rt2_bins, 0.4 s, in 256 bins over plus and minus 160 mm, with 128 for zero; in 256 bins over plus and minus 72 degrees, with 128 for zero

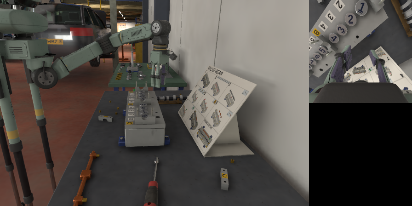R 795 -96 190, 0 0 -100, 66 75 0, 51. Base. Camera 681 -1053 418, 9 94 -33, 100 -9 2

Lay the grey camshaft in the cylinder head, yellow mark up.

0 153 206 112 128 128 162 139 128 128 128
